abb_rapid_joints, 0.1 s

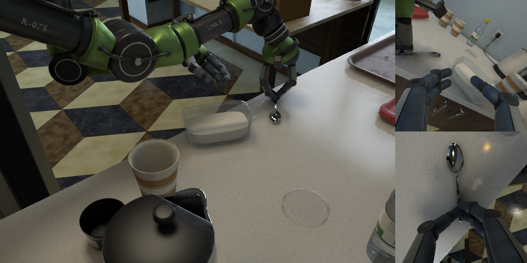R joints -43 48 50 -34 -75 -135, 626 190 19, 0 -14 -99, -100 5 0, 0, tips 0 -6 145, 12 3 146, -12 4 146. L joints 21 -11 116 96 -101 50, 474 127 87, 64 -70 -32, -53 -71 46, 34, tips 0 26 145, 12 -25 147, -12 -25 147. Torso joints 616. Camera 544 -625 534, -12 77 -63, 99 14 -2
T_ROB_R: MoveAbsJ [-43.1,48.3,50.4,-33.7,-75.1,-135.3], vmax, fine, tool0;
T_ROB_R: g_MoveTo 0.0;
T_ROB_R: Set_thumb [0.0,-6.3,144.8];
T_ROB_R: Set_index [11.5,3.5,146.3];
T_ROB_R: Set_middle [-11.5,4.0,146.0];
T_ROB_L: MoveAbsJ [21.0,-10.9,116.2,96.2,-101.2,50.3], vmax, fine, tool0;
T_ROB_L: g_MoveTo 33.6;
T_ROB_L: Set_thumb [0.0,25.7,145.2];
T_ROB_L: Set_index [11.5,-25.0,146.6];
T_ROB_L: Set_middle [-11.5,-25.0,146.6];
Set_torso [615.9];

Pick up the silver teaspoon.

T_ROB_R: MoveAbsJ [-43.0,48.2,51.3,-33.5,-75.7,-135.8], vmax, fine, tool0;
T_ROB_R: Set_thumb [0.0,5.5,138.7];
T_ROB_R: Set_index [11.5,-5.8,141.4];
T_ROB_R: Set_middle [-11.5,-4.7,142.0];
T_ROB_L: g_MoveTo 33.7;
T_ROB_L: Set_thumb [0.0,25.6,145.2];
T_ROB_L: Set_index [11.5,-25.3,146.7];
T_ROB_L: Set_middle [-11.5,-25.3,146.7];
